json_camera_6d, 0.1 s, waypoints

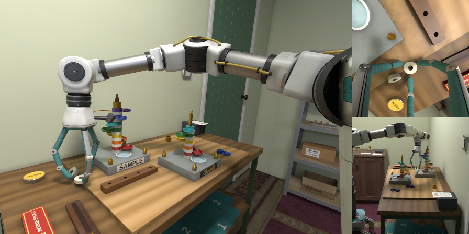R -277 168 519, -7 98 18, -25 16 -95, 45, tips 0 -29 199, 25 14 199, -25 15 199. Base. Camera 310, 7 -98 -18
{"arm": {"position": [-0.277, 0.168, 0.519], "rotation": [0.965, 0.115, -0.237, -0.254, 0.160, -0.954], "gripper": 0.045, "thumb": [0.000, -0.029, 0.199], "index": [0.025, 0.014, 0.199], "middle": [-0.025, 0.015, 0.199]}, "base": [0.000, 0.000, 0.000]}

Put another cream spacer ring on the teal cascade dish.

{"arm": {"position": [-0.278, 0.176, 0.520], "rotation": [0.961, 0.113, -0.252, -0.268, 0.163, -0.949], "gripper": 0.045, "thumb": [0.000, -0.028, 0.199], "index": [0.025, 0.014, 0.199], "middle": [-0.025, 0.015, 0.199]}, "base": [0.000, 0.001, 0.000]}
